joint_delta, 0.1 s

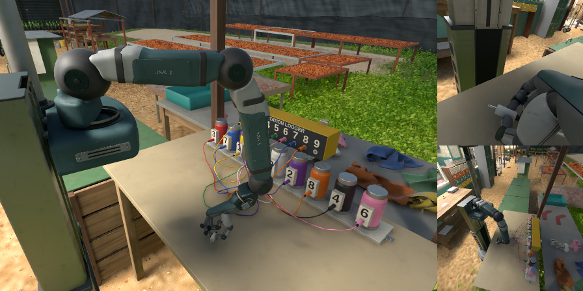R joints 22 83 87 54 -137, 313 -140 890, -38 -29 -88, -57 82 -3, 0, tips 19 34 106, 19 57 108, 6 40 64. Torso joints 925. Base. Camera 5 -672 1540, 46 76 -46, 85 -52 0

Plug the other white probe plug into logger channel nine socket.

R488436527509617501t500509495i502490494m500500500
